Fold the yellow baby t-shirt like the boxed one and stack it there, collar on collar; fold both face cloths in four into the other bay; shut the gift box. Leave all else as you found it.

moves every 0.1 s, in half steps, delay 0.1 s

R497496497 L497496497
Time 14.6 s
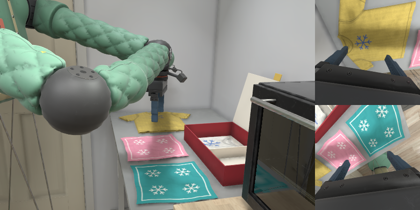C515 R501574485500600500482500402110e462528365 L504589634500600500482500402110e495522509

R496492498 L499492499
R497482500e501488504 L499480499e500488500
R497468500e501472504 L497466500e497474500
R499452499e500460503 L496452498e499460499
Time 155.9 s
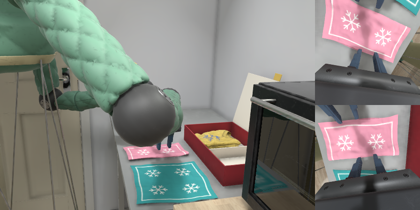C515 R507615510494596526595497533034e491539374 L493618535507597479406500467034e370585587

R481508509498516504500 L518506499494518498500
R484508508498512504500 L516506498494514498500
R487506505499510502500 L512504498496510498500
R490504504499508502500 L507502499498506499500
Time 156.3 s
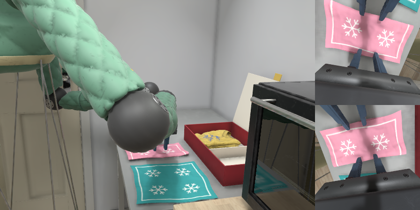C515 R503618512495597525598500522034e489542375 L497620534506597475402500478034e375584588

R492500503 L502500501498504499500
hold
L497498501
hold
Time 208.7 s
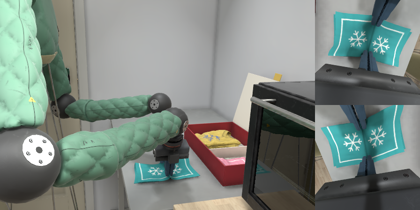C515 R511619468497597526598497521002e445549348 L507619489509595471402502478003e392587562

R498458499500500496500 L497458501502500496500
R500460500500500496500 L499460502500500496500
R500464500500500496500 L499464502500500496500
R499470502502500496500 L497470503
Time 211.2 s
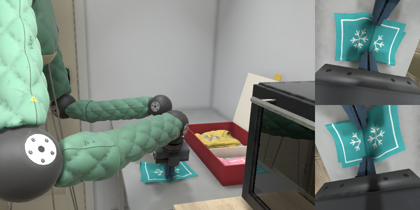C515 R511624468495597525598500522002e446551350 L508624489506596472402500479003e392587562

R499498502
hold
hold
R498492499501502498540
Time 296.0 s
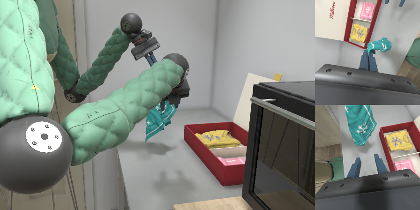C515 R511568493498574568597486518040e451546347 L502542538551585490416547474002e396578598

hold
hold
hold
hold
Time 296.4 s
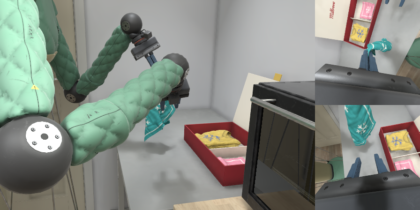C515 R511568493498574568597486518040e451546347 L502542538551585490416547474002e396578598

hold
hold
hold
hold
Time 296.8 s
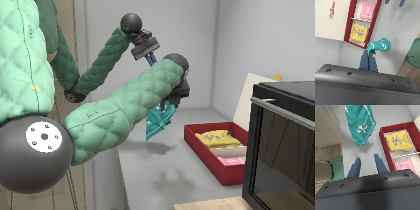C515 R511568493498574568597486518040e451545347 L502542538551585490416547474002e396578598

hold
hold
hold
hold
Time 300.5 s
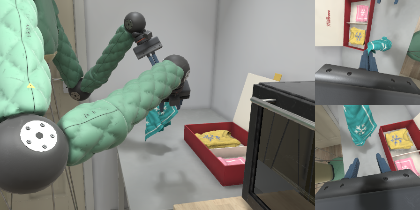C515 R512569490498573569598487516050e449544345 L504542535546588486411545491002e402575602

R499500491501502503500 L503496488505524504500e536476533
R499500491501502503500 L503496488507524505500e545462553
R499502491501504503500 L506496492507526503500e549452564
R500502489 L506496490507526503500e549448564
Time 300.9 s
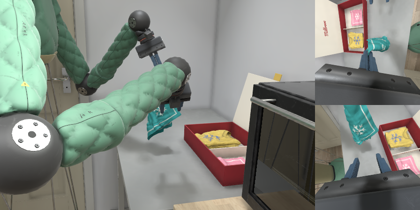C515 R513569488498572569598489514050e448543343 L505542533540590483410542510002e410568612

R498502488502504501500 L505496487507528503500e552442563
R498500488503504503500 L505494487507530503500e552442557
R499502487 L505496487507530503500e545456536
R501502487502502501500 L506496485508530501500
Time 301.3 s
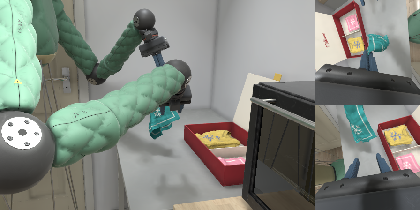C515 R513570485499571570599491511050e446542341 L507542530534592480413539531002e420557624

R501502487504504502500 L506496485511532500500
R499502487503504503500 L506494485511532500500
R499502487501504503500 L506494485511532500500
R501502487501504503500 L506496485509532499500
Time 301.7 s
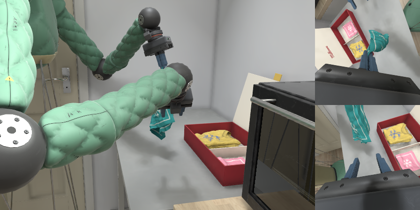C515 R514572482499570572599492508050e444540338 L509541526529594480425535556002e428551625

R501502487503504503500 L508496486510532498500
R501502487503504503500 L507496488510532498500
R501502487 L506496485510532496500
R501502487502504501500 L506496485509532495500e529480497
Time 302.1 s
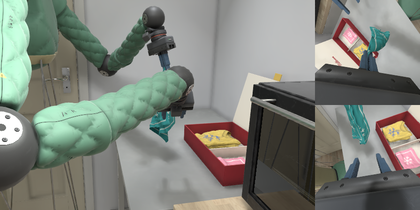C515 R515573479500568573600494506050e442538336 L512541522526595481441531575002e434546627

R499502487504504502500 L506496485509532495500e526482496
R498502488503504503500 L506494485509532495500
R500500489501504503500 L505494487509530495500
R500502489501504503500 L505496489507528494500
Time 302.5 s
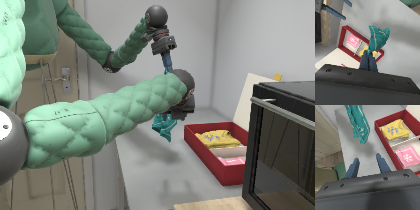C515 R515573476501567574600496503050e439537334 L513541520525595481458528586002e439542627

R500500489 L505496487507528494500
R500500489502502501500 L505496487507528494500
R499500491502504501500 L505496489505526493500
R499502491504504502500 L504496491505524493500
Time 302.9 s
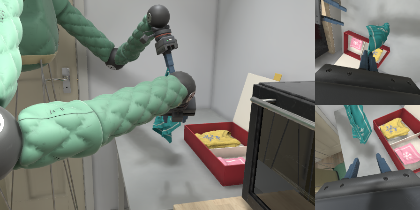C515 R516574474501566575600497500050e438535333 L515541517525595481478525594002e443538628

R499500493 L503496493505522493500
R499500491501502503500 L503496493504520495500
R499500491 L503496493502518494500
R499500493502502501500 L503496493502518494500e510496496
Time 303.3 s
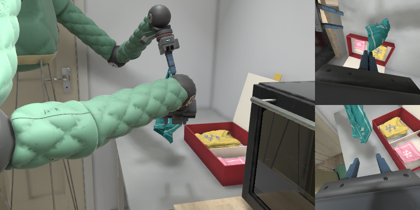C515 R516575472502565576600499499050e436534332 L516541515526594480493523597002e446535628

R500500496502502501500 L500496494502516496500
R497500497 L500496496502512496500
R497498497 L501496498502510496500
R496498498500502500500 L499498497501508498500
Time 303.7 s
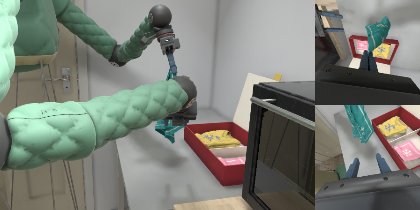C515 R516575471502564577600500498050e436534331 L517540513527594479503521598002e447534629

hold
hold
hold
hold
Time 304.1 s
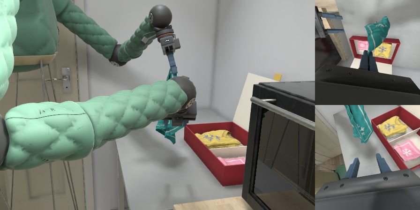C515 R516575471502564577600500497050e435534331 L517540513527594478505521598002e447534628

hold
hold
hold
hold
hold
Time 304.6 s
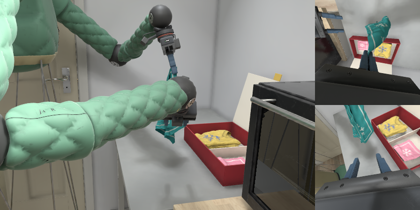C515 R516575471502564577600500497050e435534331 L517540513527594478505521598002e447534628

hold
hold
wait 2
R499498508503494499494
R500500515506488500500
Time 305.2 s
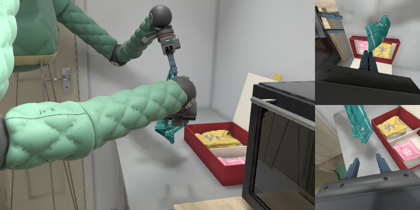C515 R516575471501564577600499499046e436534331 L517540513527594478505521598002e447534628

R502502522511484500494
R502502527514482502500
R500502530514480502495
R501504533514478502500
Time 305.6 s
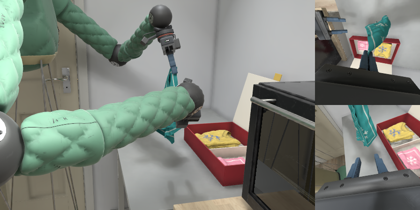C515 R517577476490556582599500512035e439540337 L517540513527594478505521598002e447534628

R500504537516478502500
R500504537516478502500
R498506536514480502500
R497506533512482503500
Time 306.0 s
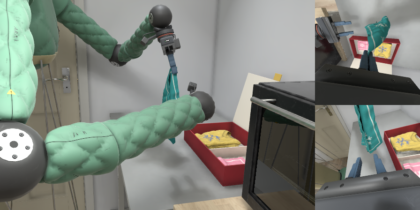C515 R518578484476546585596500527035e443549346 L517540513527594478505521598002e447534628

R496506531509486504500
R494506530507490503500
R493506527506494502500
R491506527504496502500
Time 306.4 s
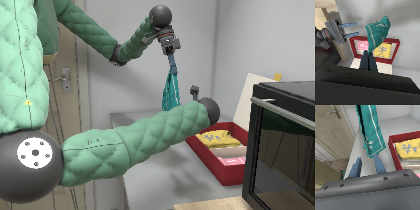C515 R517580490468540586594500535035e445554353 L517540513527594478505521598002e447534628

R488508528
R486508529503498499500
R486508529
R487506525502498501500
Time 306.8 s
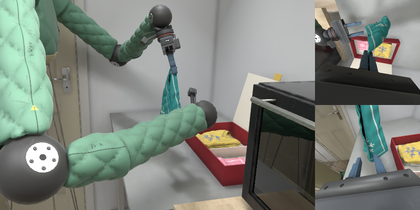C515 R515583496466539586593499537035e445557358 L517540513527594478505521598002e447534628

R488506523
R490506520500498500500
R491506516
R492504510
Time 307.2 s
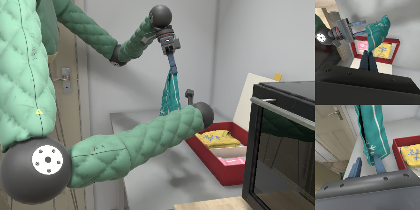C515 R513584500465538586592500538035e446559361 L517540513527594478505521598002e447534628

R493500506
hold
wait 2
R497498501500500500493
hold
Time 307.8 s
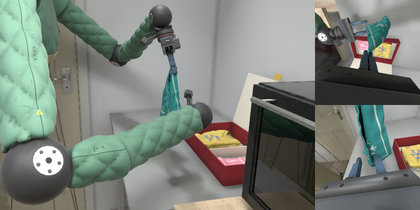C515 R513585501465538586592500538035e446560361 L517540513527594478505521598002e447534628

hold
R497496501500500500493
hold
R497498501500500500493
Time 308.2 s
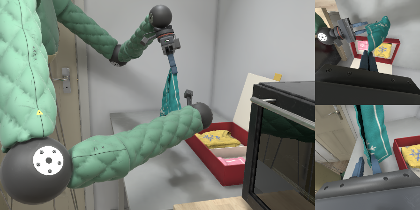C515 R513585501465538586592500538021e446560361 L517540513527594478505521598002e447534628

hold
R497498501500500500495
hold
R497496501500500500497
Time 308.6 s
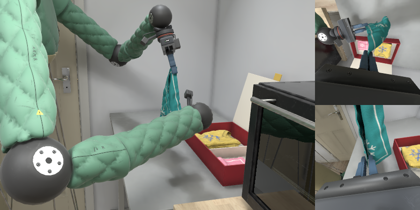C515 R513585501465538586592500538009e446560361 L517540513527594478505521598002e447534628

hold
R497498501501500498497
hold
R497498501500500500500
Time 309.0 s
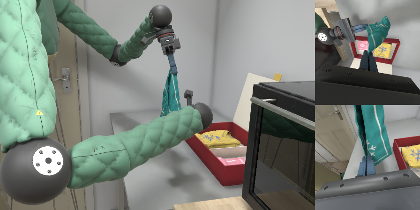C515 R513585501465537586592500538002e445560361 L517540513527594478505521598002e447534628

R497496501500500500504
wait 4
R497496497496504498500 L499498502
R495494491494510500500
R494492489494514500500 L500498500502498501500
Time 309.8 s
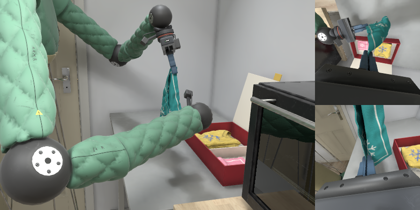C515 R513584500467539586593500536002e444559359 L518541513527594478505521598002e447534628

R491490485492516499500 L501500498
R490490483490520498500 L503500499502498501500
R490490483488522497500 L504502500502498501500
R489490480487524499500 L504502500502496501500
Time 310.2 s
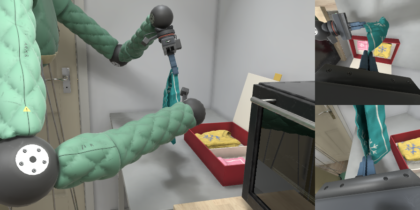C515 R511583496480546587598501522002e440555352 L519541513526594480503520598002e449534627

R489488480487526499500 L504502500504496502500
R487488479485526500500 L505502498
R487486479484526502500 L504504495501498503500
R487486479484528502500 L506506496501496503500
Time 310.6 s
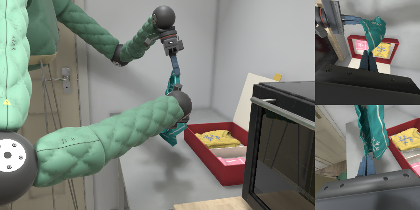C515 R509581492494554584600502505002e435549344 L520542512526595482501518598002e450534625

R486488481484528502500 L506504496503496503500
R485488483483530504500e470506498 L505504498504496502500
R485486485482528506500e469514507 L505504498504496502500
R484486487484528506500 L505506498501496503500
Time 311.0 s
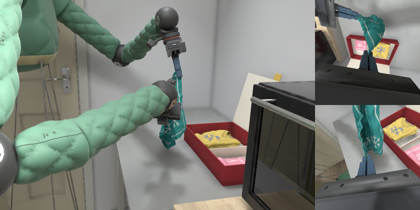C515 R507579487510564576598504483002e428549342 L522544511524596485497516599002e452534623

R484488487484526506500 L506504496501496503500
R482490490486526507500 L504506495504496502500
R483488493486526507500 L504506495504496502500
R484488496486524507500 L504506495503496503500
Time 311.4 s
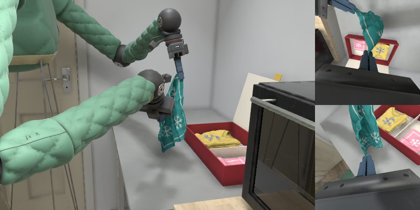C515 R504577485521572566593507464002e421554346 L524546510523597487494514599002e454534620

R482488497485522509500 L504508495503494503500
R480488500486522512500 L503510493504494502500
R480488500488524512500 L504512491504494502500
R478486500488524514500 L504514491503494503500
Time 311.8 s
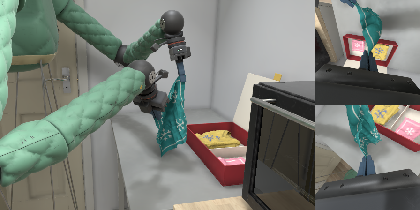C515 R501575484525580555585509448002e419560352 L525548508521597490490512599002e456535617

R477486499488524514500 L504514491503494503500
R477486499487524516500 L505516489503494503500
R477486499488524519500 L505516489505494504500
R478486500489524517500 L506518490505494504500e509510473
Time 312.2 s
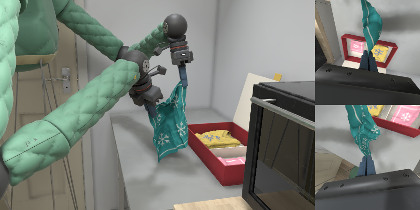C515 R496572483524587543573513433002e419565360 L527552506518598494485509598002e458536613

R476486501490524518500 L506518490503494503500e508510475
R476488501492522518500 L505520489502492505500e512500481
R476488501492520518500 L503518488503492503500e521488487
R478486502492520518500 L503518488503494503500e522482490
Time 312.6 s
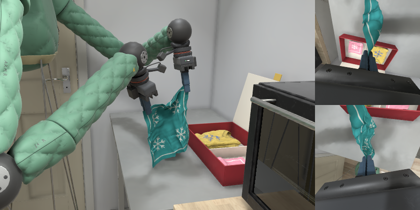C515 R491570483518593532556517419002e420571369 L529557503515599497479506598002e460536609

R478488502494520519500 L505516489503494503500e520484489
R480488502497518518500e520510526 L504516491502494505500e517492485
R480490500496516516500e535498504 L502516490502494505500
R483488499496516514500e538494497 L502514490503494503500
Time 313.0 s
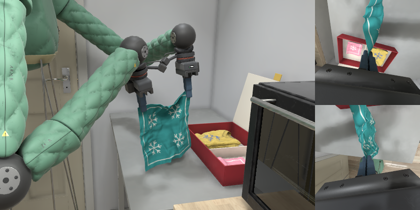C515 R487567483509596527542521412002e423573374 L530562500511599500475503597002e463534607

R483490499499514513500e528496501 L503512493504496502500
R484492502499512513500e523498501 L500510494501496503500
R486492503500510511500e523496501 L500508496501496503500
R490494502501508509500e524492495 L500506496
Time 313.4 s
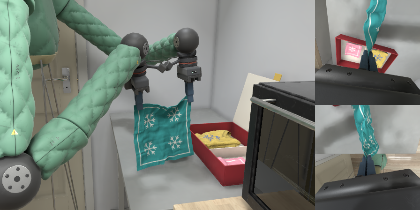C515 R485566483504597526533523408002e427572373 L531564499509600502472501596002e464535604

R491496501e521492491 L499504497502498501500
R493496501499502502500e518494494
hold
hold
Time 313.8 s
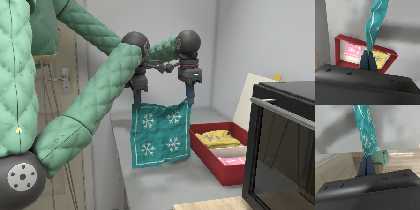C515 R484566483501597525529524407002e430571371 L531566498509600503471500596002e464535603

hold
hold
hold
hold
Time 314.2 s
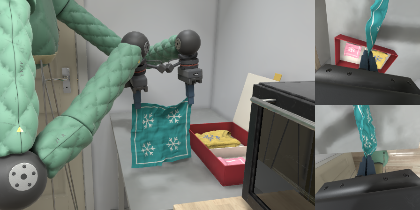C515 R484566483501597525529524407002e430571371 L531566498509600503471500596002e464535603

hold
hold
hold
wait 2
R497502503498500499500e515494495 L497502503498500499500
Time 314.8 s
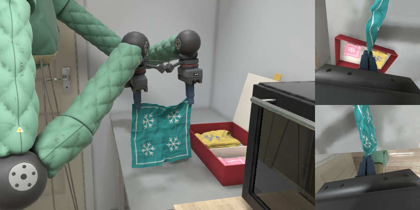C515 R484566483501597525529524407002e430571371 L531566498509600503471500596002e464535603

R496508505497502497500e522488488 L498508506496500498500
R495512507495502496500e527486487 L497514507494500498500
R494516510493500495500e527488492 L496516509493500497500
R493518512492500494500e521496502 L495518513493500497500
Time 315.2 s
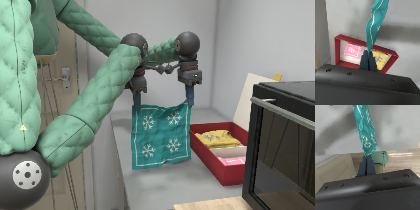C515 R483568484504597523529521407002e434568369 L531568499510600500471503596002e461537605

R490518513492500492500 L496518516493500497500
R489516517492500492500 L494516519492500499500
R489514521492502492500 L492514520494500500500
R489514526492502494500 L491514527494498498500
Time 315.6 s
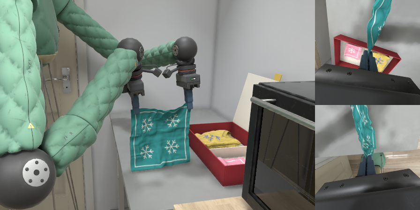C515 R482572487509598517530514406002e435569372 L531572502511599494471509595002e456539610

R488514528492500494500 L490514528493498497500
R489514530493500495500 L489512532493500497500
R488514534494500493500 L488514534494500498500
R486514533494500493500 L488514534496500498500
